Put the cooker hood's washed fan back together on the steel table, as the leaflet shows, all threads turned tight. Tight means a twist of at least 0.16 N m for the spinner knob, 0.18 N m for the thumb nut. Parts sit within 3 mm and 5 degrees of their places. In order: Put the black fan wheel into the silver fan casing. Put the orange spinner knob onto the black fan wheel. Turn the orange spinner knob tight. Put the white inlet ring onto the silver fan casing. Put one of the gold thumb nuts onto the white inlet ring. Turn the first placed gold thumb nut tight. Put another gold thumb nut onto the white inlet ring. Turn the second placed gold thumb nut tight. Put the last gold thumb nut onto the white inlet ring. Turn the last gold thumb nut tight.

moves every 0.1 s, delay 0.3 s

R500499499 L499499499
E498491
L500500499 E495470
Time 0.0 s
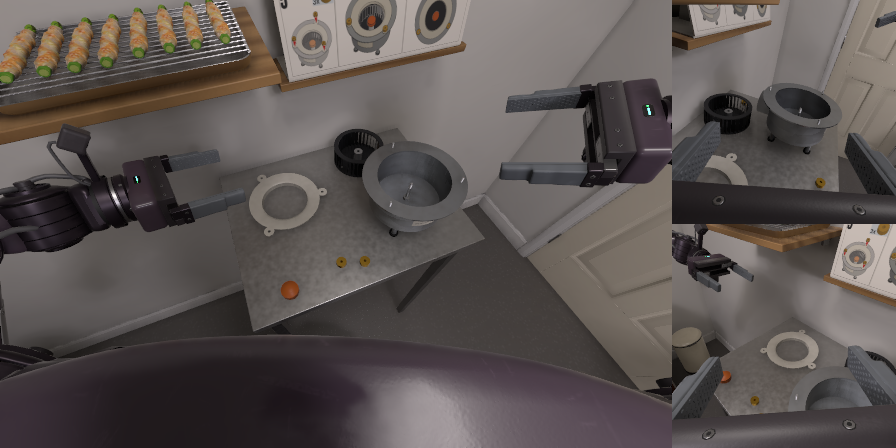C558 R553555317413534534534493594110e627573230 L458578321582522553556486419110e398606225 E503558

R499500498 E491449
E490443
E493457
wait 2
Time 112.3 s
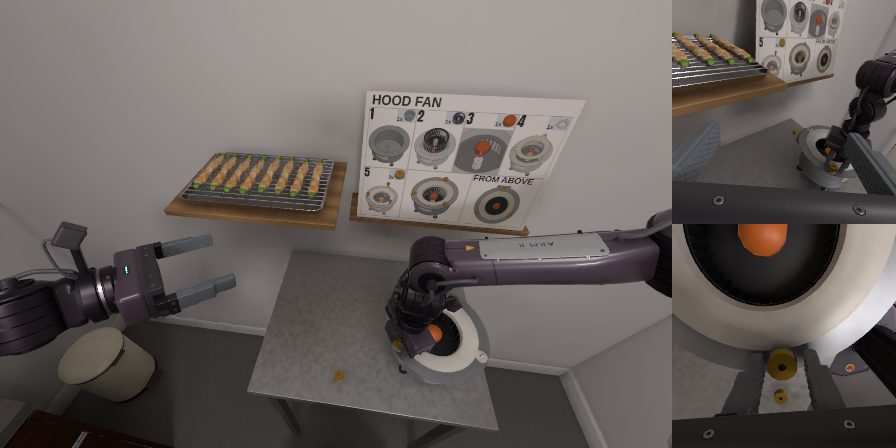C544 R538657310500600500532500405034e601554294 L454583315580522556560486421110e399611216 E500544

R500499499500444500500
R501499499500444500500
R501499499500444501500e500497500
R501500498500444500500
R501500499500444500500e501501500
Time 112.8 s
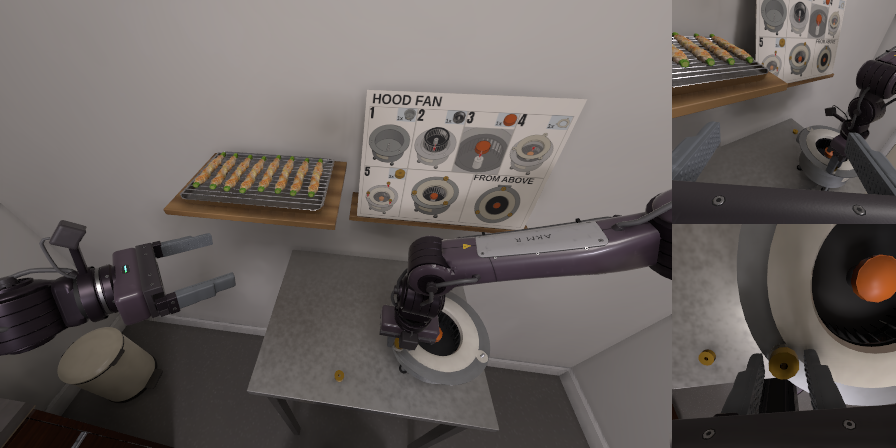C544 R538657310500600500600500493034e598548296 L454582315580522556560486421110e399611216 E500544

R500499499500444500500
R501499499500444500500e500502500
R500499499500447501466
R501500499500468501500
R501500499500489500500
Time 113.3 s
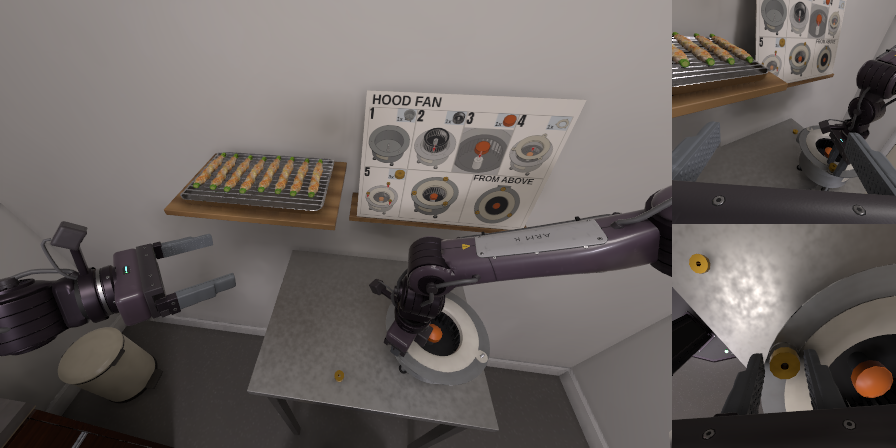C544 R538657310500600500563500578034e597547296 L454582315580522556560486421110e399611216 E500544

hold
hold
hold
hold
hold
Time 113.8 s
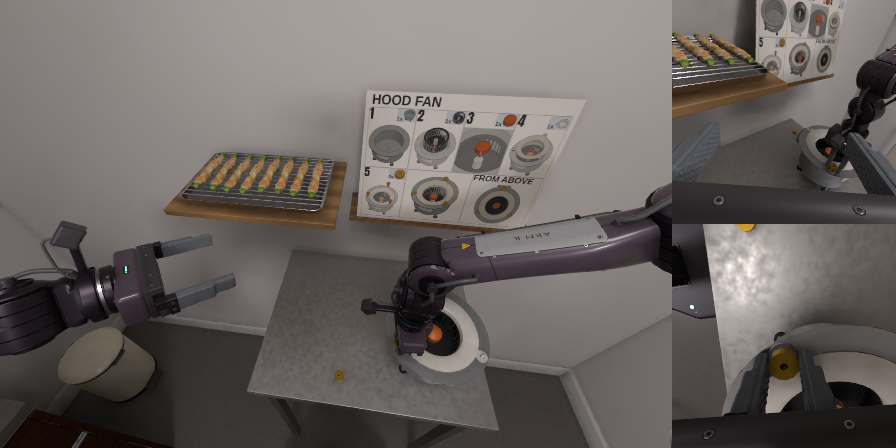C544 R538657311500600500506500600025e597546296 L454582315580522556560486421110e399611216 E500544

R500500498500523500500
R500500498500546500500
R500500498500555500500
R500499498500555500500
R500499498500555500500
R501499498500555500500
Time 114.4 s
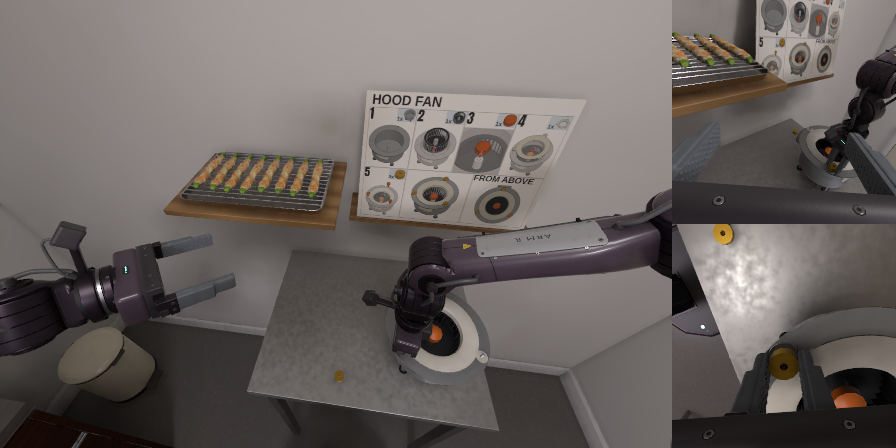C544 R538657310500600500539500592024e598549295 L454582315580522556560486421110e399611216 E500544

R501499498500555500500e501509498
R501499498500554500500
R501499498500554500500
R501499498500555500500
R501499498500555500500e501509498
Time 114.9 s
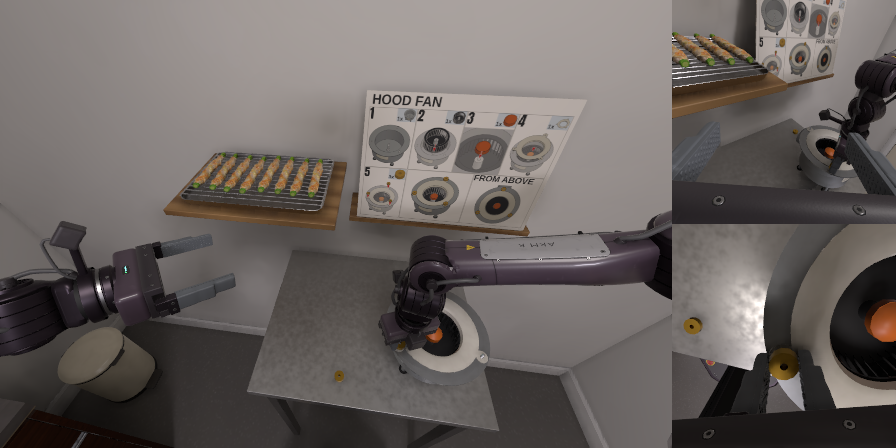C544 R538657310500600500599500513024e601555293 L454582315580522556560486421110e399611216 E500544

R501499498500555500500
R501499498500555500500
R501499498500554500500e500506499
R501499498500554500500
R501499498500555500500e499499501
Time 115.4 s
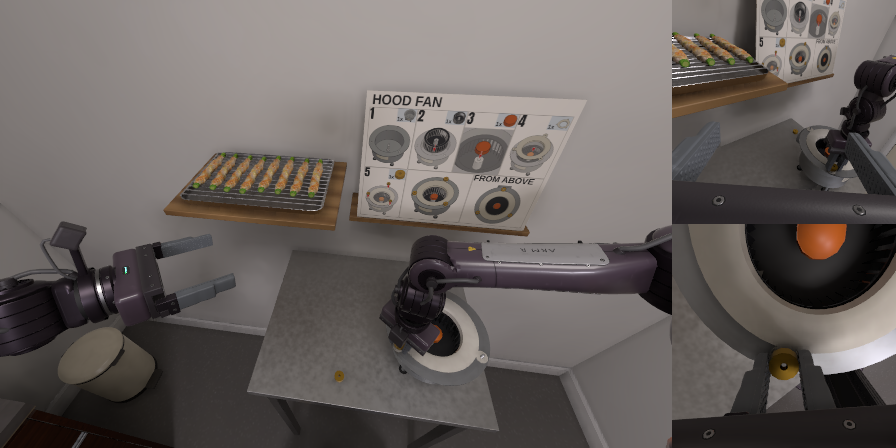C544 R537658310500600500561500421024e603560292 L454582315580522556560486421110e399611216 E500544

R501499498500555500500e497498502
R501499498500555500500
R501499498500555500500e499499501
R501499498500551500500e499495502
R500499498500532500500
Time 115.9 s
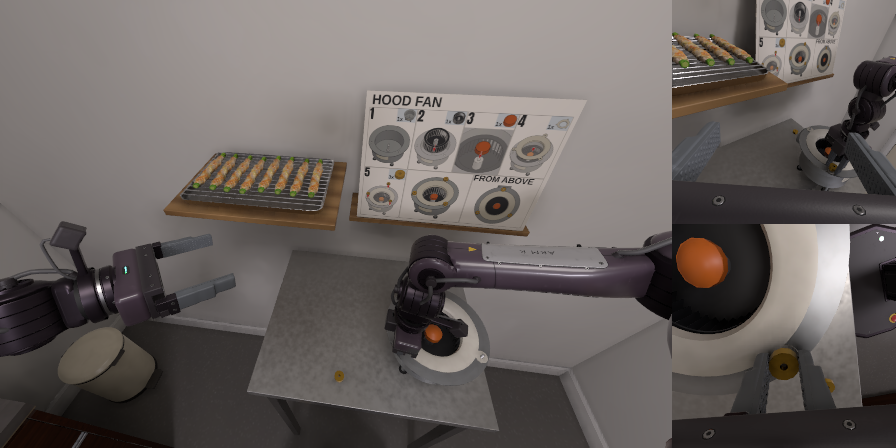C544 R537658310500600500463500407024e603562291 L454582315580522556560486421110e399611216 E500544

R500499499500512500500
hold
hold
hold
hold
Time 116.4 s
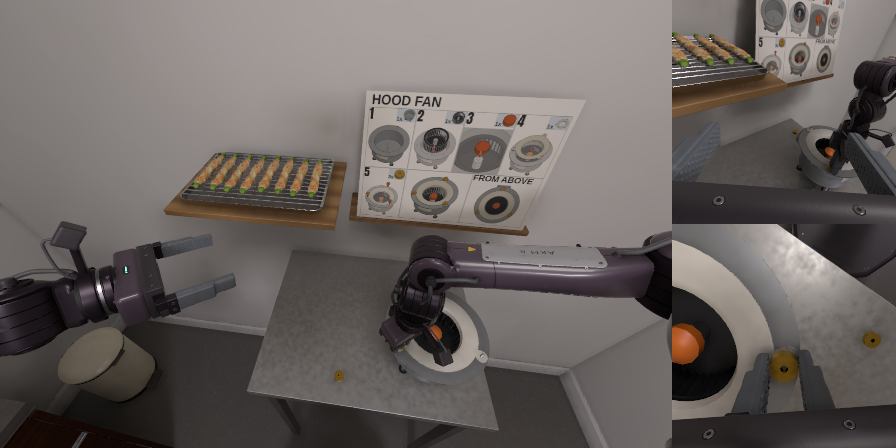C544 R538658310500600500412500453023e603562292 L454582315580522556560486421110e399611216 E500544

R500500499500499500511
hold
hold
hold
hold
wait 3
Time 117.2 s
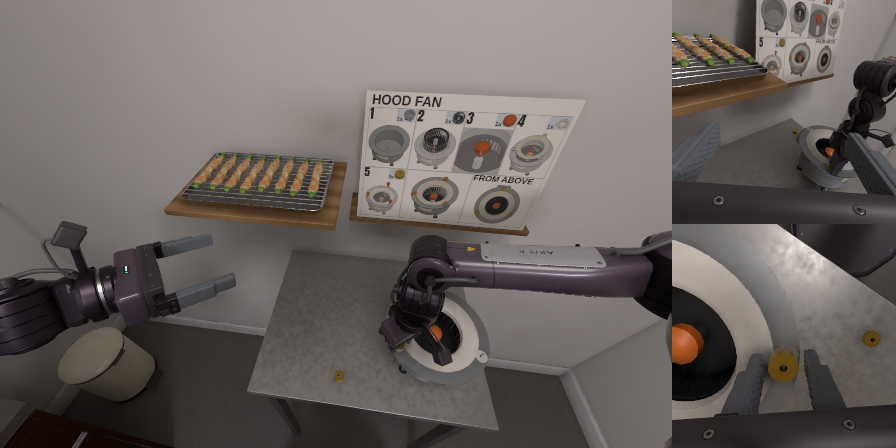C544 R537658311500600500412500453034e603562292 L454582315580522556560486421110e399611216 E500544

R501499499500500500466
hold
hold
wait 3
R500499499500510501500
R500499499500529501500
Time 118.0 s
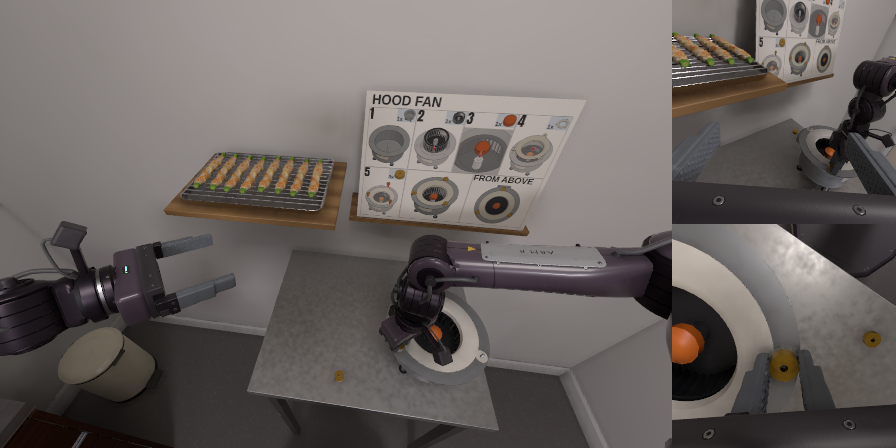C544 R538658310500600500412500452023e603562292 L454582315580522556560486421110e399611216 E500544

R500499498500532500500
R500499499500518500500
hold
hold
hold
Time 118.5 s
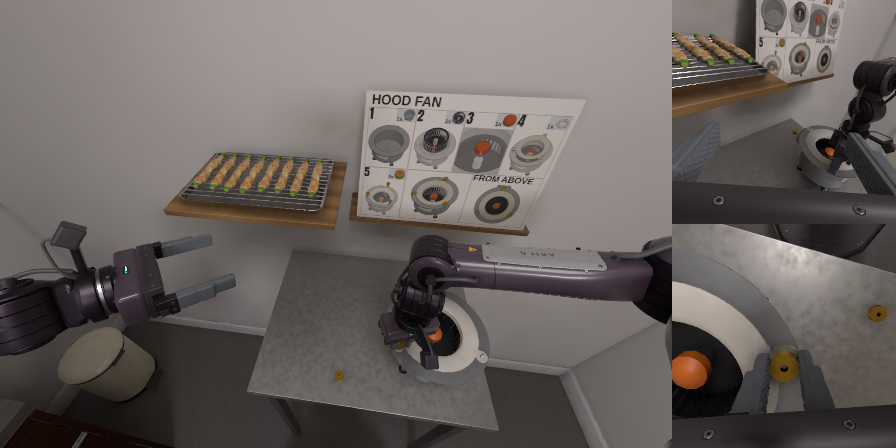C544 R537658310500600500402500480024e603563291 L454582315580522556560486421110e399611216 E500544

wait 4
R500499500500502500510
hold
R500499500501501500500
R500500499e498497502
hold
hold
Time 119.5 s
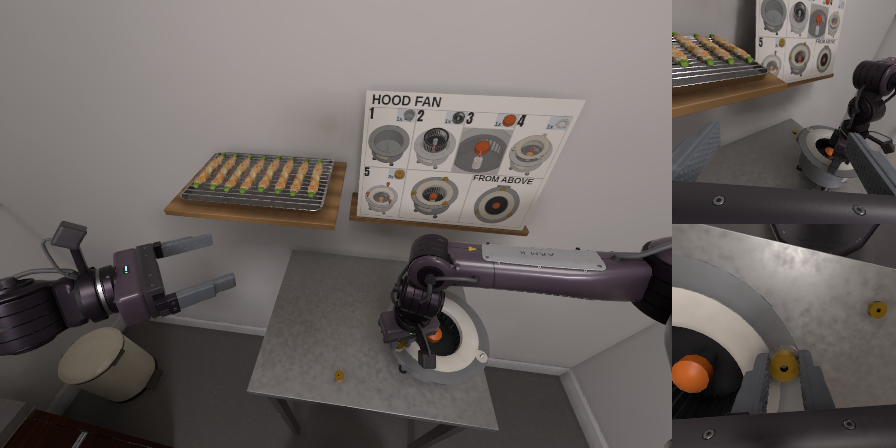C544 R537658311500600500401500484024e603564291 L454582315580522556560486421110e399611216 E500544

hold
hold
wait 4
R499488499501494500500
R495479499502486500500e500485503
R484482499507472501500e495486506
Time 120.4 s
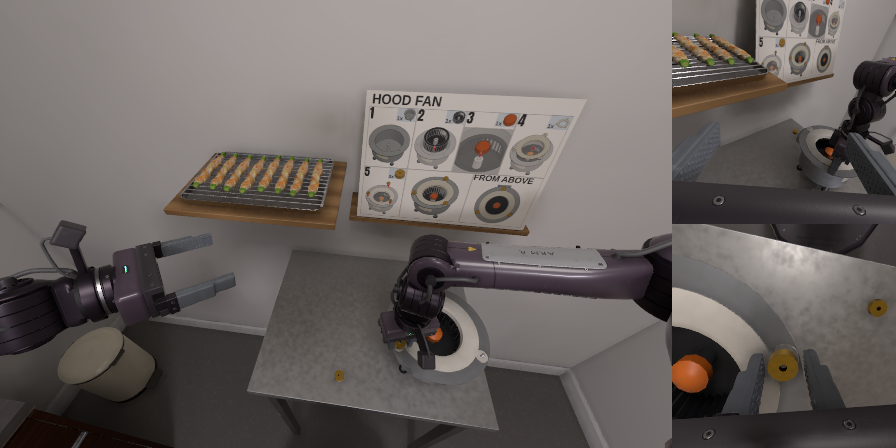C544 R537657311500600500401500485034e603563291 L454582315580522556560486421110e399611216 E500544

R473492498512459502504e493493507
R469503497514454501500e489499509
R469512495514454499506e484505510
R470520494511453496500e477509513
R472525492506453493500e470509516
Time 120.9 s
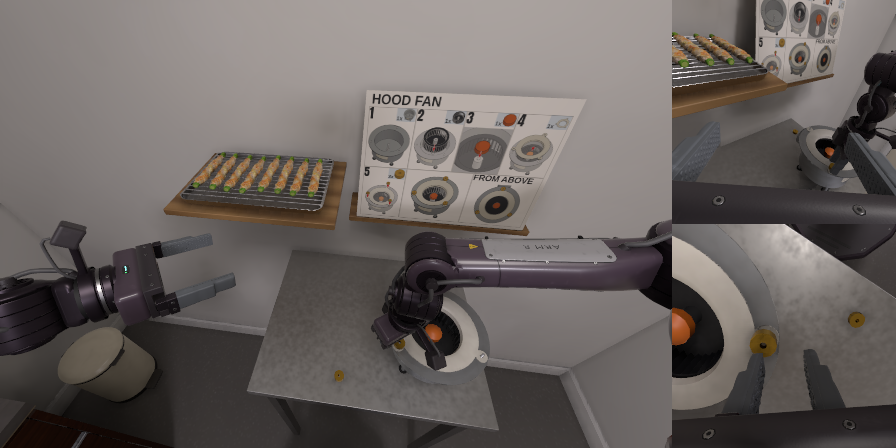C544 R530651311496599510415502447034e601558293 L454582315580522556560486421110e399611216 E500544

R473529491500453490500e460508519
R473530490495454489500e453509518
R473532489492454489500e450509516
R476532489490456491503e449510511
R483529491492464494500
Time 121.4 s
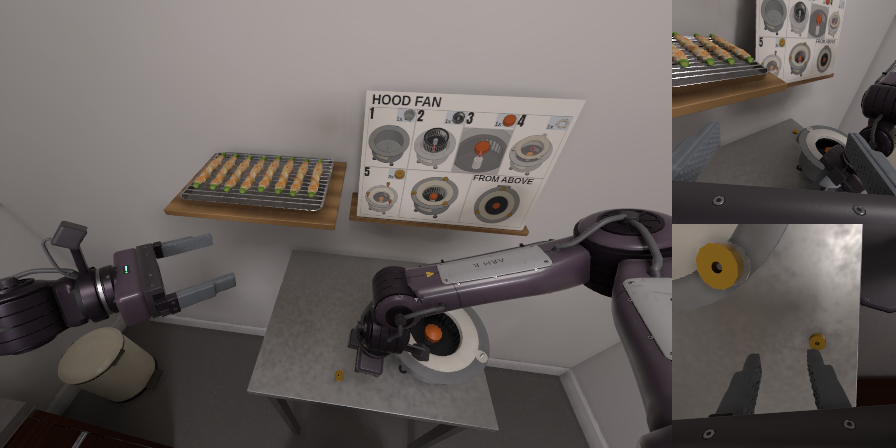C544 R515661308491598519480517403040e586562302 L454582315580522556560486421110e399611217 E500544

R492524494496475497500
R498514497499487499500
hold
hold
hold
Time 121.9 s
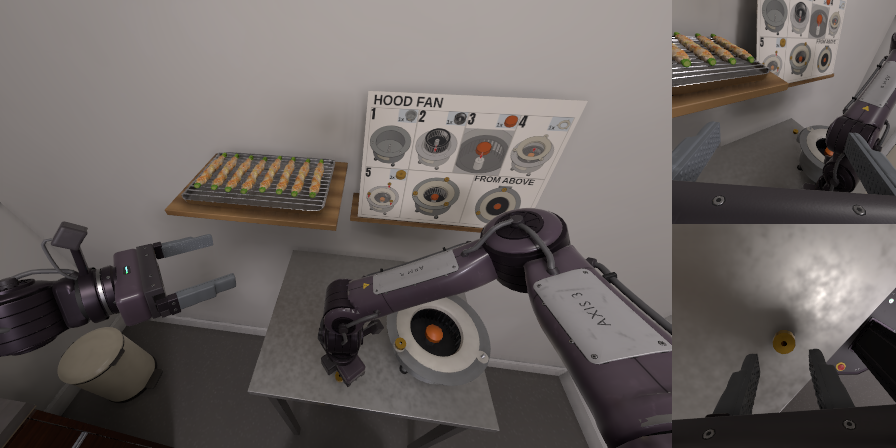C544 R504680303500600501559500419043e564568306 L455583315580522556560486421110e400611216 E500544

hold
hold
hold
hold
R502513499500496500500
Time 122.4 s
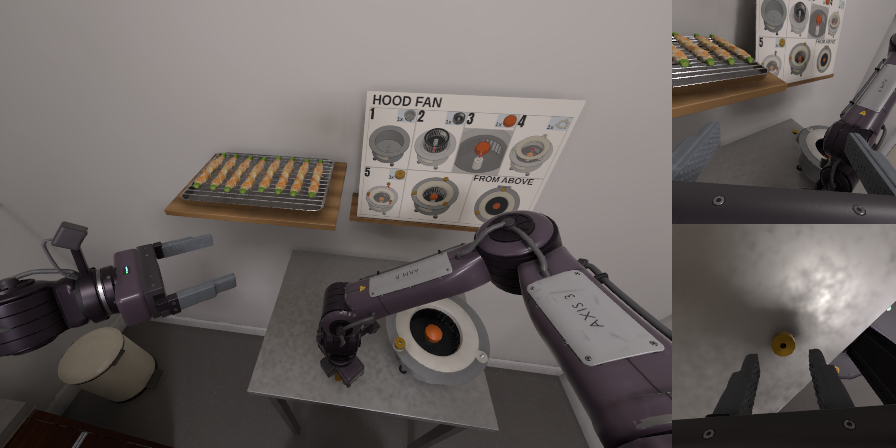C544 R503681303500600500561500421043e563568306 L454583315580522556560486421110e400611216 E500544

R502525500500493500500
R500526500
R500521499
R501512498
R501503499
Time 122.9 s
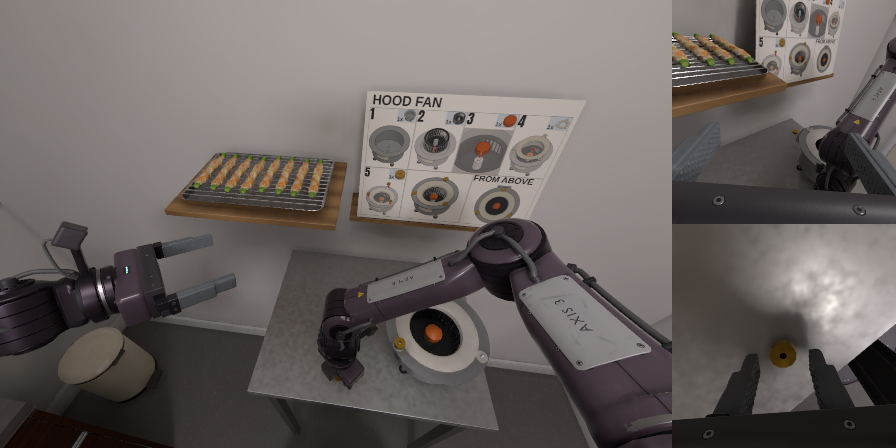C544 R503687303500600500566500424043e561571306 L454582315580522556560486421110e400611216 E500544

R501499500500500501500
R501499499500500501460
R501499499500500500460
R501500499500500500460
R501500499500500500463
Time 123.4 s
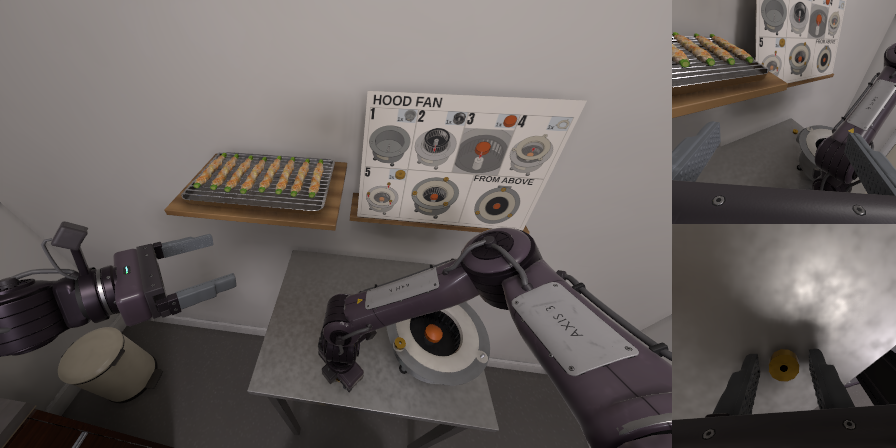C544 R503692303500600500566500425043e560575305 L454582315580522556560486421110e400611216 E500544

hold
hold
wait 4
R502486499500496500500
R506471498501490500500e506476506
R515460497506479500500e515463507
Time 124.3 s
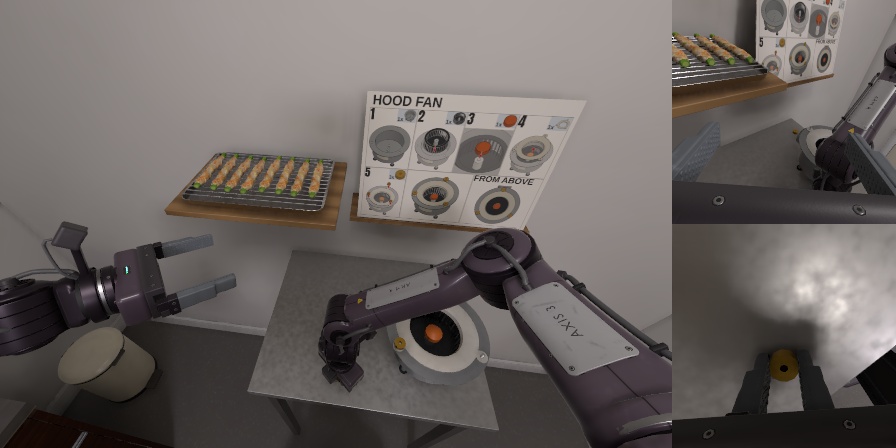C544 R503692303500600500566500425023e560575305 L454583315580522556560486421110e400611216 E500544

R527455494511469500500e521454504
R536454493516465498500e534460500
R540455494519463497500e547473492
R544458496518461494500e558484484
R547463498517460491500e567490472
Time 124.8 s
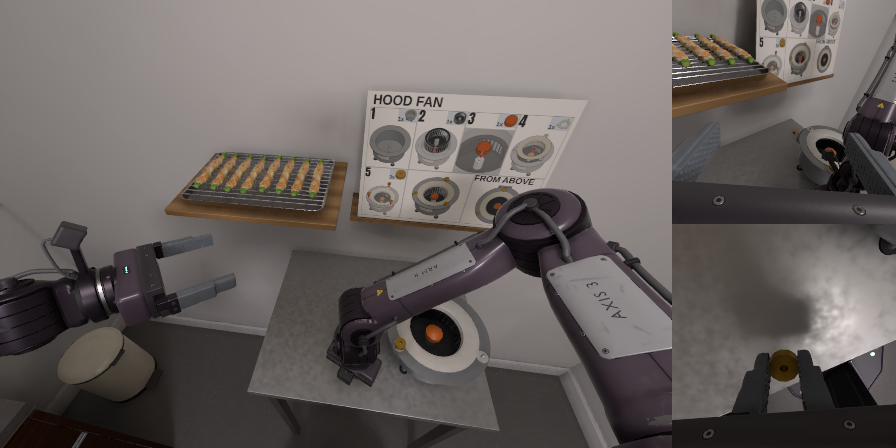C544 R511674302498599512589507455023e567560307 L455582315580522556560486421110e400611216 E500544

R547471501513462489500e564485465
R546478504508464487500
R545485505503465486500
R545490506498466486500
R546493506495466487500e540491447
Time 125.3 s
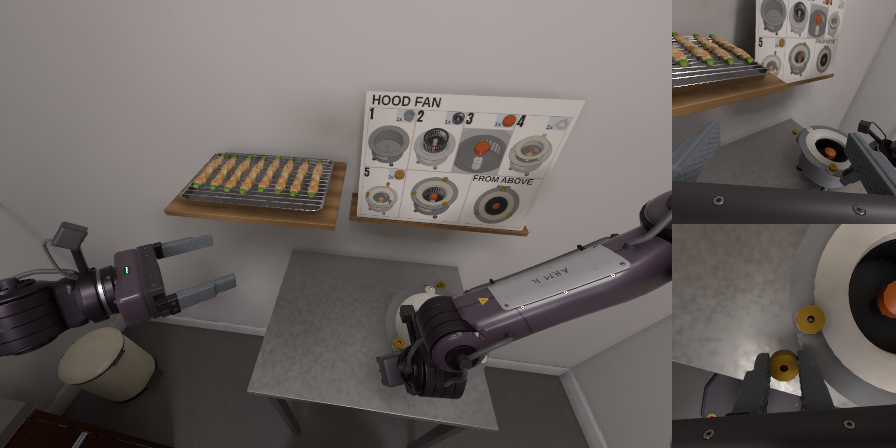C544 R535654301493593537596496527023e598548296 L454582315580522556560486421110e399611216 E500544

R550494505491464487500e539508441
R554494503487461487500e531520446
R557493500484458488500e520521459
R557492498483458490500e509517478
R545496498486463493500e504509491
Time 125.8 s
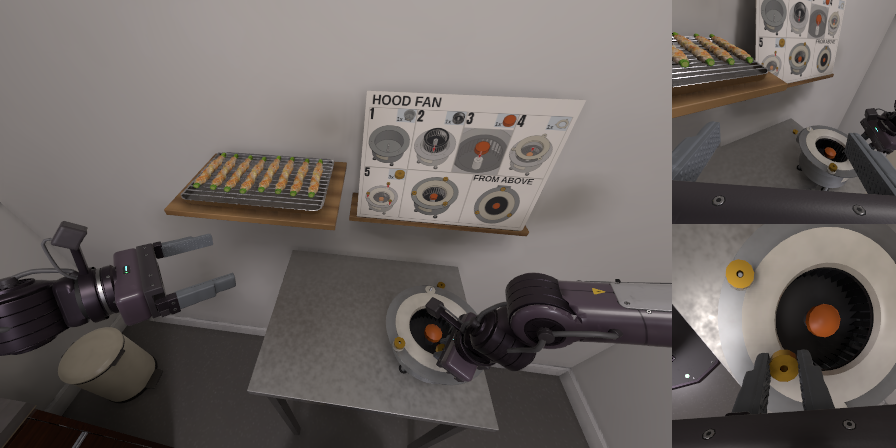C544 R561649305495597524555482582023e623542267 L454582315580522556560486421110e399611217 E500544

R528502499492470496500e501502499
R514503499497482498500
hold
R500499498500499499500
hold
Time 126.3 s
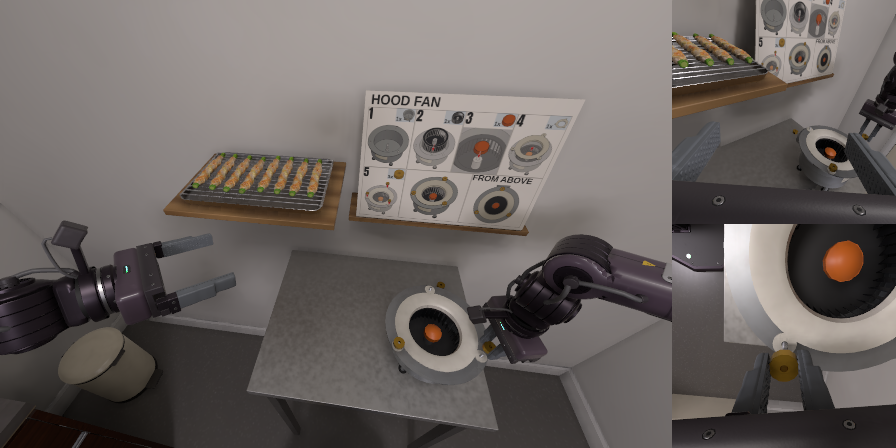C544 R584648304499600500490500600023e629550253 L454582315580522556560486421110e399611217 E500544

R500500500
R499507500
R498513500e498505508
R498515500500500499500e498507509
R499514500e497504509
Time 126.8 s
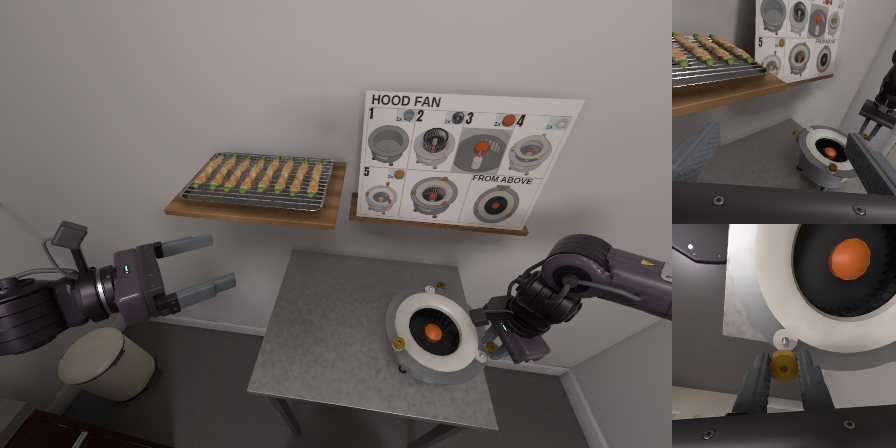C544 R584648305500600500488500599023e629550254 L454582315580522556560486421110e399611217 E500544

R499511499e498502507
R500508499e500504502
R500504499
hold
hold
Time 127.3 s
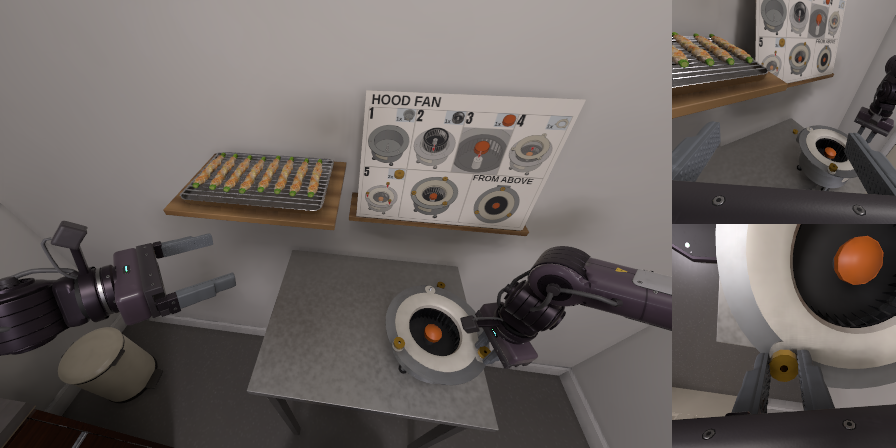C544 R584655305501600500488501599023e628552257 L454582315580522556560486421110e399611216 E500544

hold
hold
hold
R498499499
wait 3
R498499500500523500500
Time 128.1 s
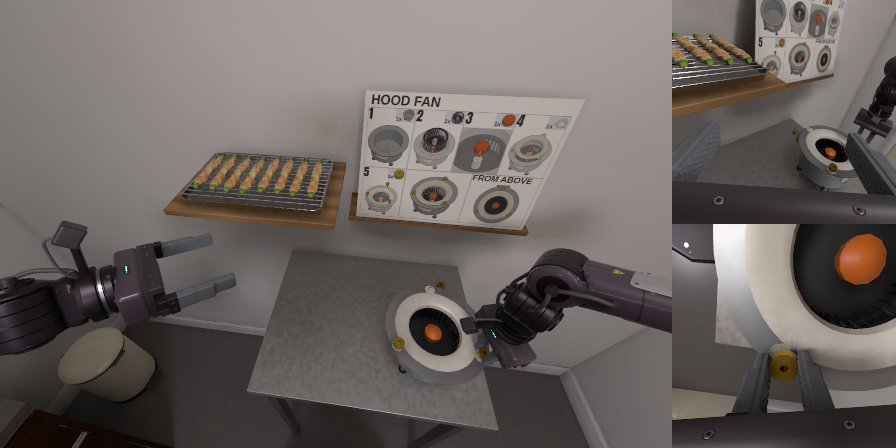C544 R584657305501600500488500599023e627553258 L454582315580522556560486421110e399611217 E500544

R498499500500546500500
R498499500500555500500
R498499500500556500500
R498499500500555500500e500500503
R498499500500556500500
R498499500500556500500
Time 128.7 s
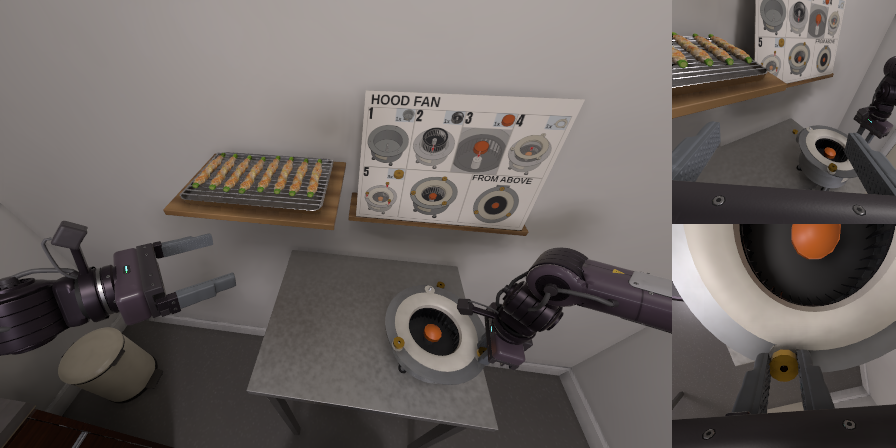C544 R583657305501600499542500591023e627554258 L454582315580522556560486421110e399611217 E500544

R498499500500556500500
R498499500500556500500
R498499500500555500500e500499502
R498499500500555500500
R498499499500556500500
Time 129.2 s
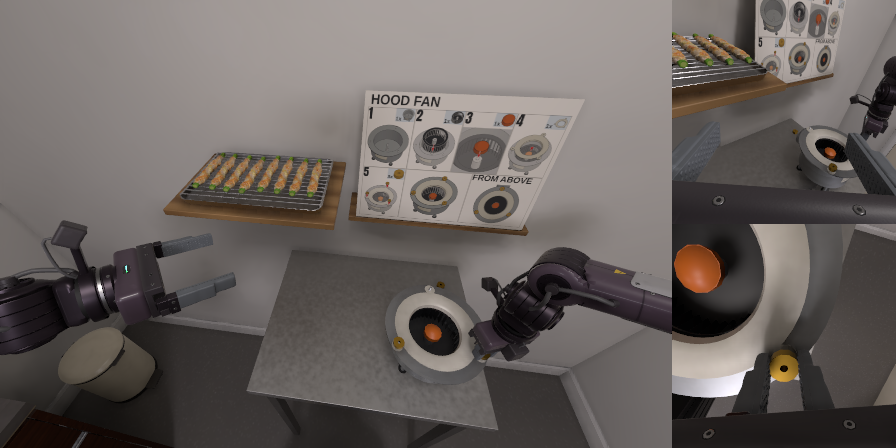C544 R584657305500600499600500509023e628555257 L454582315580522556560486421110e399611217 E500544

R498499499500556500500
R498499499500556500500
R498499499500556500500
R498499499500555500500e499499503
R498499499500555500500
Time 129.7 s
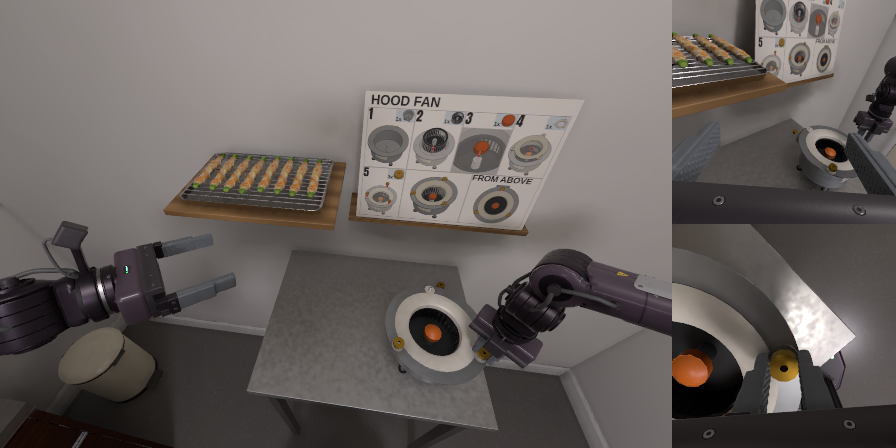C544 R584657305499600500558500418023e628555256 L454582315580522556560486421110e399611217 E500544

R498499499500556500500
R498499499500556500500
R498499499500555500500
R497499499500555500500
R497499499500556500500e499500504
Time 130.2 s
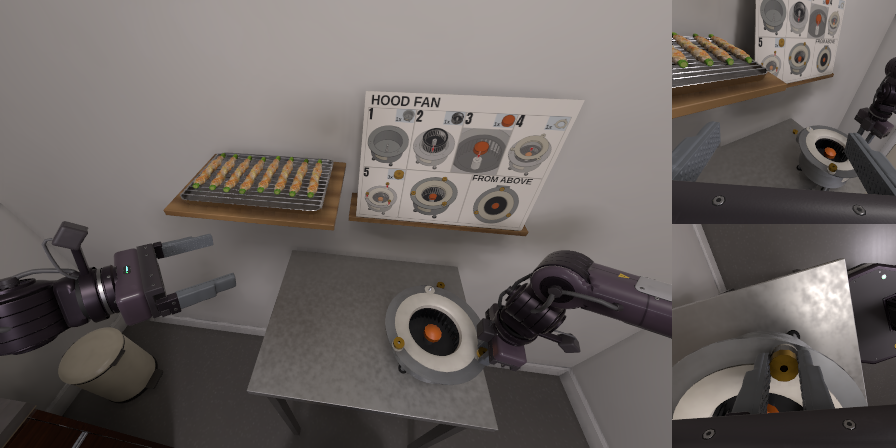C544 R584657305500600501458500409023e628556255 L454582315580522556560486421110e399611217 E500544

R497499499500556500500
R497499499500556500500
R497499500500555500500
R497499500500551500500
R497499500500532500500
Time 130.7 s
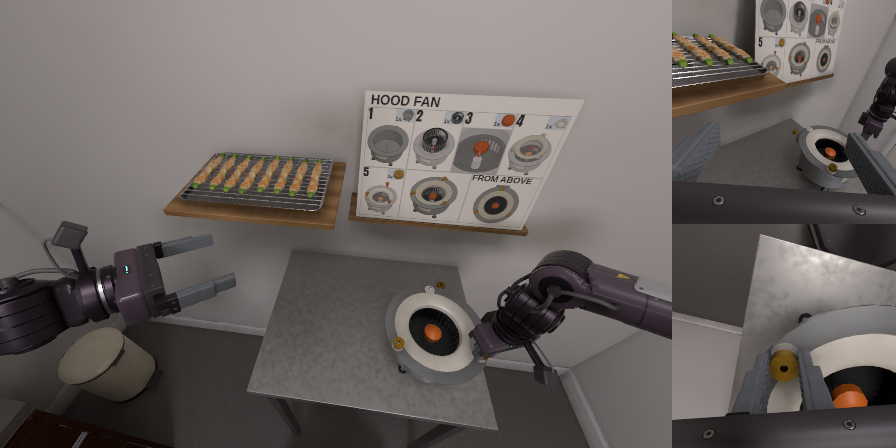C544 R584657305501600501400501491023e628557255 L454582315580522556560486421110e399611217 E500544

R498499499500512500500
hold
hold
R498499499500500500511
hold
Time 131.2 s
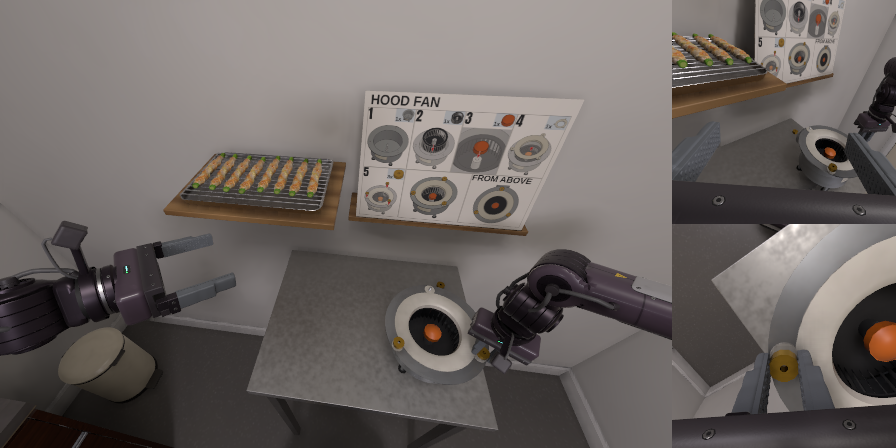C544 R583657305501600500418501557023e628558255 L454582315580522556560486421110e399611217 E500544

hold
hold
R499499499500496500500
R500500499500477500500e499496504
R500500499500456500500
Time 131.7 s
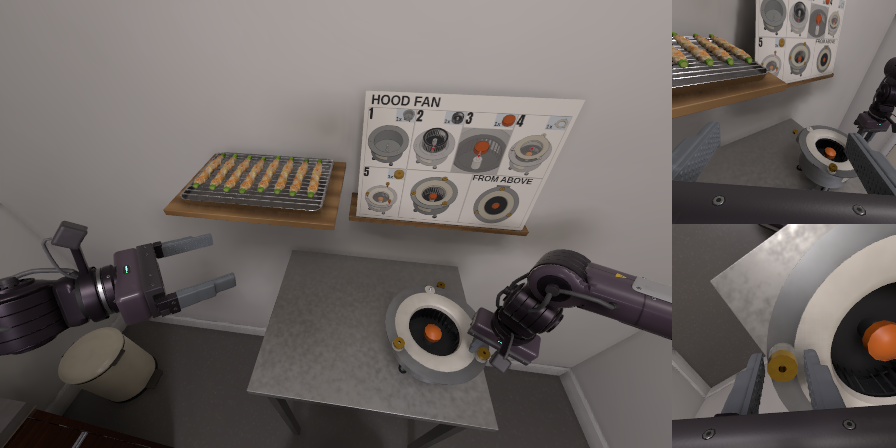C544 R583657305501600500418500558034e628558255 L454582315580522556560486421110e399611217 E500544

R500499499500446500500
R500499498500445500500
R500499499500445500500
R500499499500444500500
R500499499500444500500e500497502
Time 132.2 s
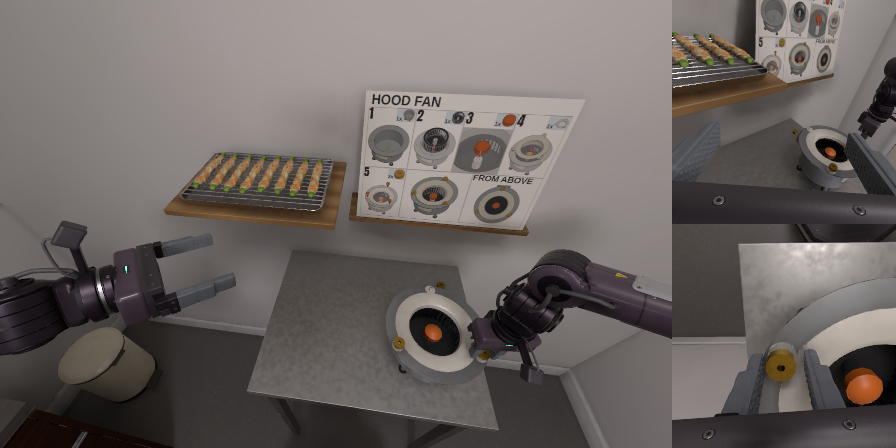C544 R583657305500600500400501495034e628557256 L454582315580522556560486421110e399611217 E500544

R500500499500445500500
R500499500500445500500
R500499499500445500500
R500499499500445500500
R500500499500444500500e499496505
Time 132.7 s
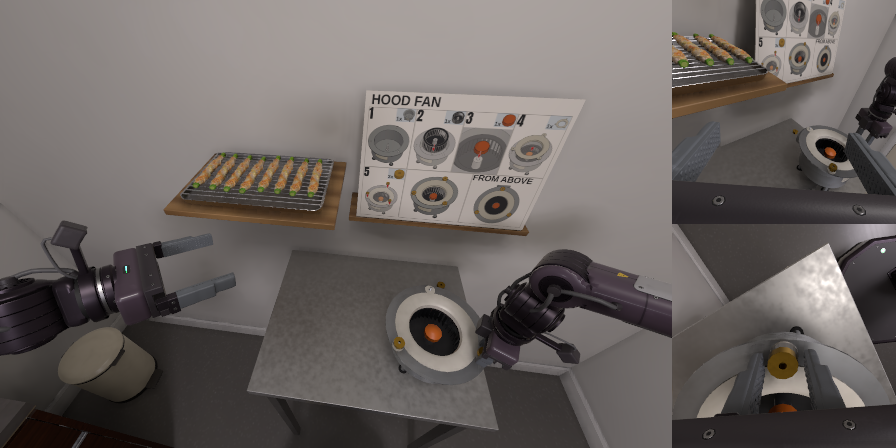C544 R583657305500600500446500416034e628556255 L454582315580522556560486421110e399611217 E500544

R499499499500444500500
R499499500500445500500
R500499499500445500500
R500499499501445500500
R500499499501445500500
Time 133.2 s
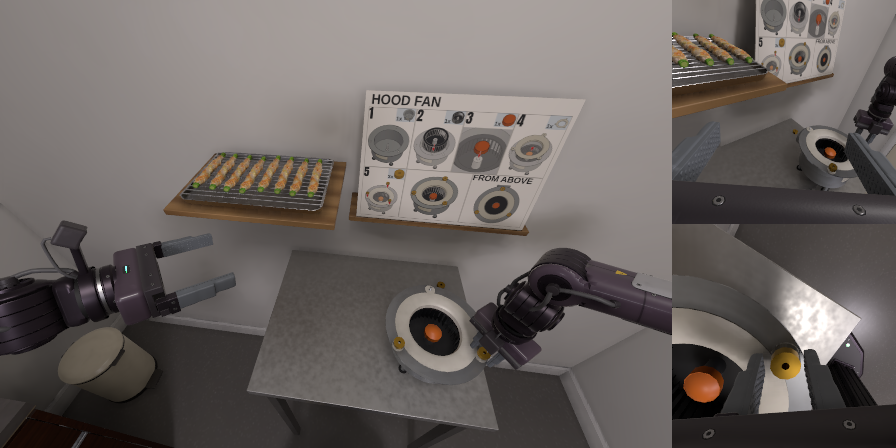C544 R583657305500600499556500417034e628555256 L454582315580522556560486421110e399611217 E500544

R500500499500444500500e500496504
R499500499500444500500
R499499499500445500500
R500499498500445500500
R500499499500445501500
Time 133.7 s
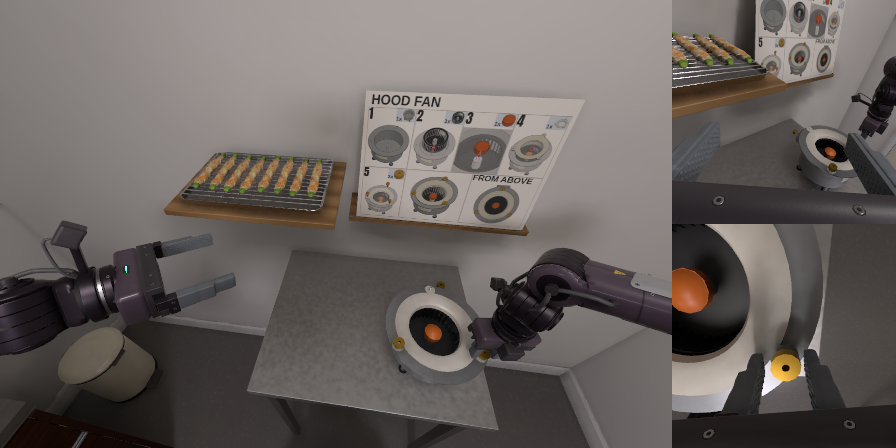C544 R583657305500600500600500508034e628554257 L454582315580522556560486421110e399611217 E500544

R500499499500444501500e499497503
R500499499500444500500
R500499499501445500500
R500500498500449500466
R500500498500468500500
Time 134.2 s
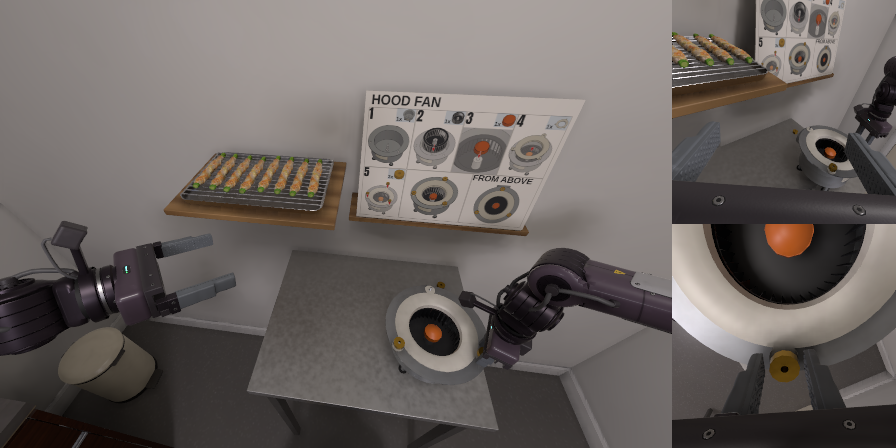C544 R583657305500600499551501586034e628554257 L454582315580522556560486421110e399611217 E500544

R499499499
hold
R500499499500500500500
hold
hold
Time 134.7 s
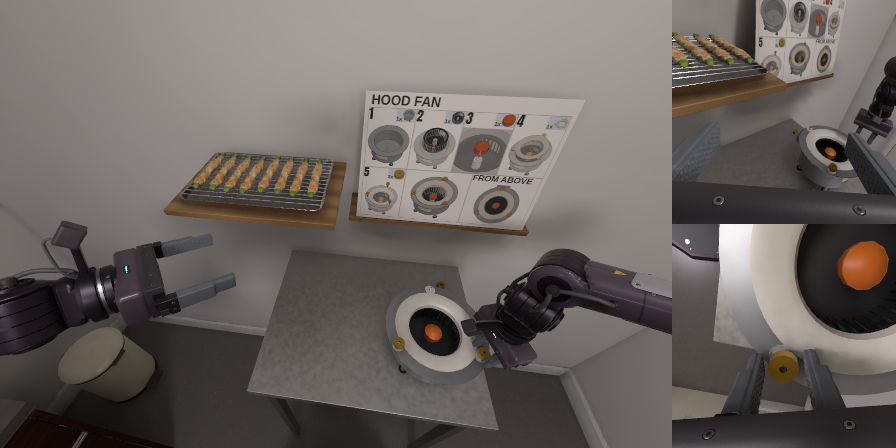C544 R583657305500600500483500599031e628553257 L454582315580522556560486421110e399611217 E500544

hold
R500499500500523500500e499499504
R500499500500547500500
R500499500500555500500
R500499499500556500500
R500499499500555500500e501499502
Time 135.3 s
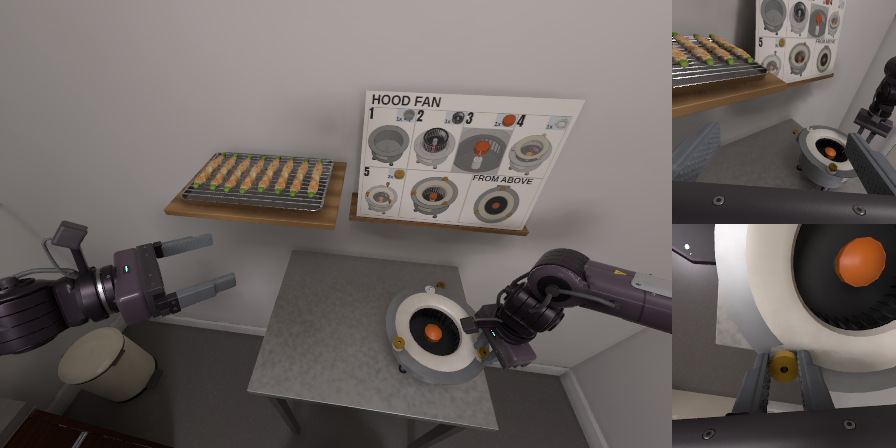C544 R583657305500600500497500600023e628553257 L454582315580522556560486421110e399611217 E500544

R500499498500555500500
R499499498500555500500
R499499498500556500500
R499499498500556500500
R498499498500555500500
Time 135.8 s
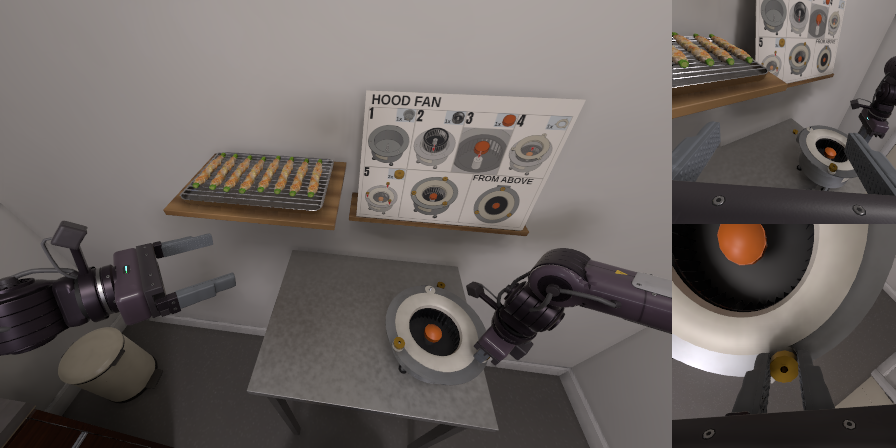C544 R584657305500600500585500552023e628554256 L454582315580522556560486421110e399611216 E500544

R498499498500555500500e499499504
R497499498500555500500
R497499498500555500500
R497499498499555500500
R496499498499555500500
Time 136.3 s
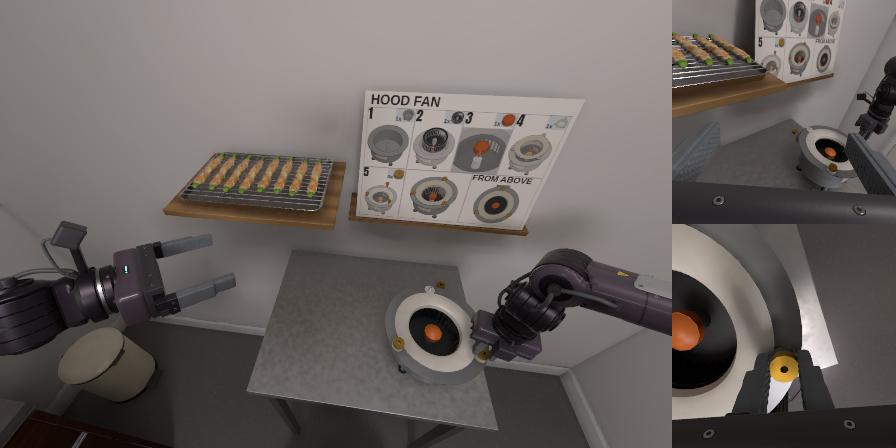C544 R584657305500600500592500460023e628555256 L454582315580522556560486421110e399611216 E500544

R496499499500556500500
R496499499500556500500e500499503
R496499499500555500500
R496499500500555500500
R496500500500555501500
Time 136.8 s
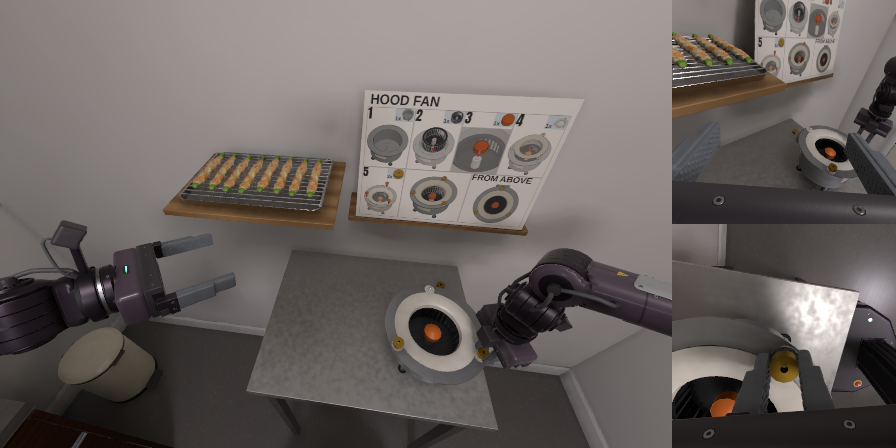C544 R584657305500600500500500400023e628556256 L454582315580522556560486421110e398611217 E500544

R496499501500555501500
R496499501500555500500
R497499501501556500500e499499503
R497499502501556500500
R497499502501555500500
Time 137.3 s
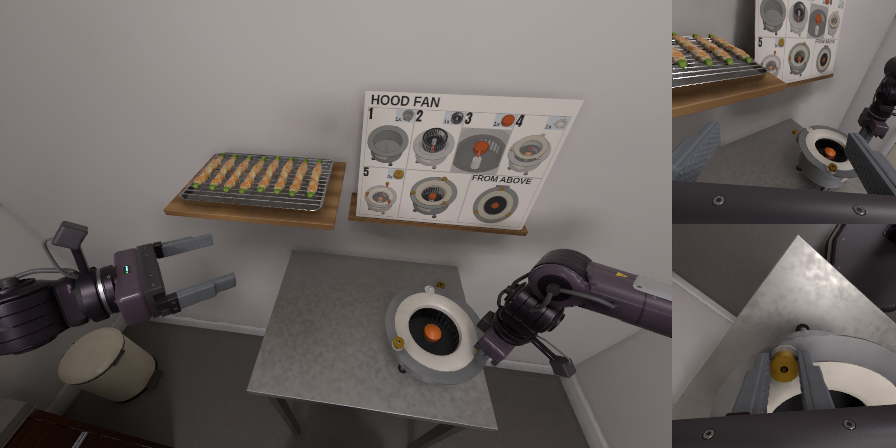C544 R584657305501600499413500451023e628557256 L454582316580522556560486421110e399611217 E500544

R498500502501551500500
R498499502501532500500
hold
R499499501501502500500
hold
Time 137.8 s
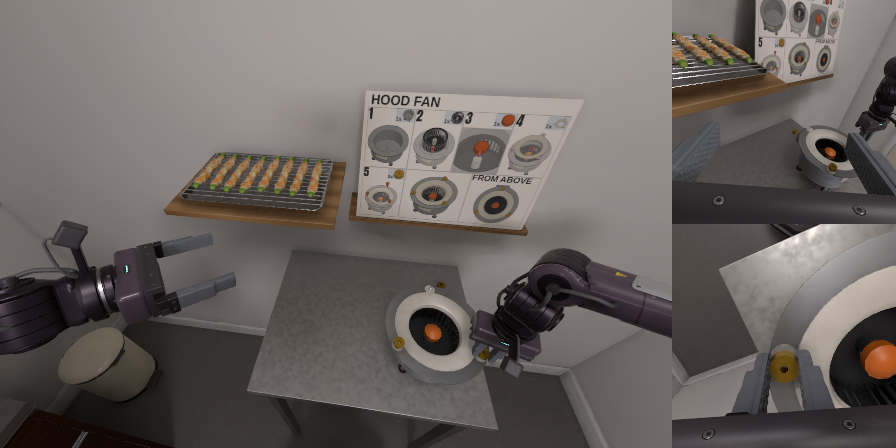C544 R584657305500600499409500541023e628557256 L454582316580522556560486421110e399611217 E500544

R499499501501500500511
hold
hold
hold
hold
hold
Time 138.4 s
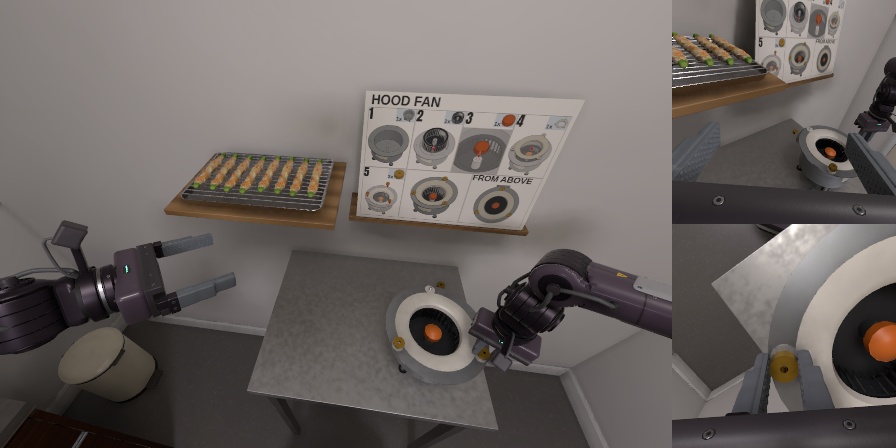C544 R584657305500600499419500559023e628557255 L454582316580522556560486421110e399611217 E500544

R500500499500495500500
R500500499500476500500
R500499498500456500500
R500499499500446500500e499497504
R500500499500445500500
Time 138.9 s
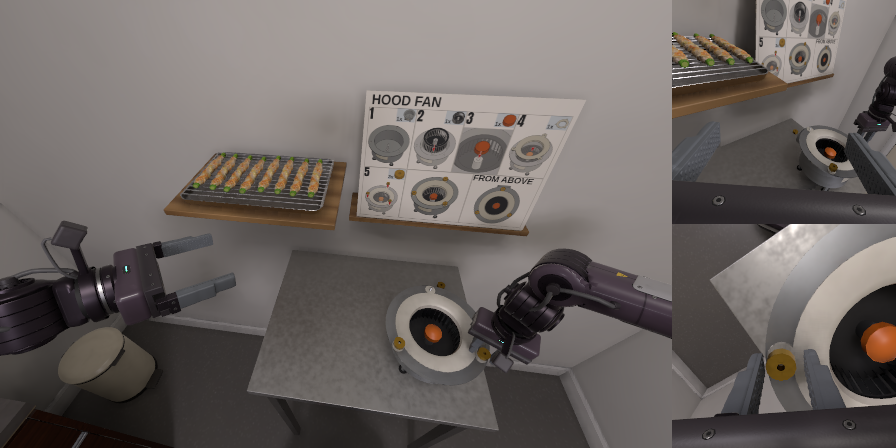C544 R584657305500600500414500552034e628557255 L454582315580522556560486421110e399611217 E500544

R499499500501445500500
R499499499501445500500
R500499499500444500500
R500500498500445500500e499496504
R499500499500445500500
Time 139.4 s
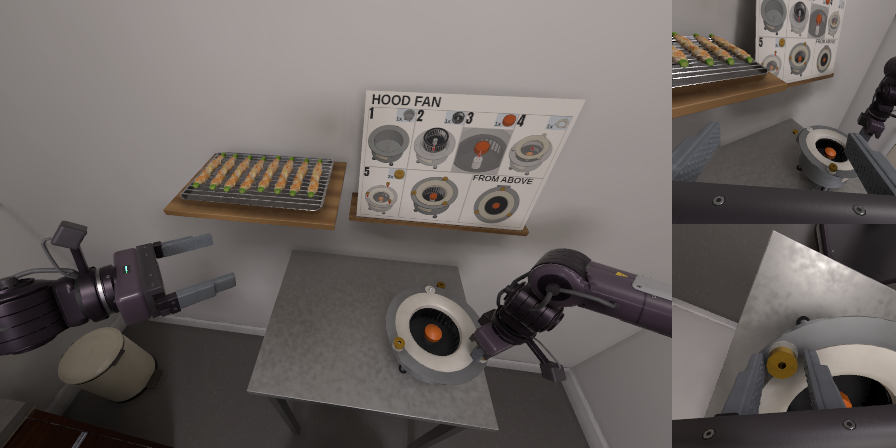C544 R583657305500600500407500464034e628557256 L454582315580522556560486421110e399611217 E500544

R499499500501444500500
R500499498500444500500
R500499498500445500500
R500500499500445500500
R500500499500445500500e499498504
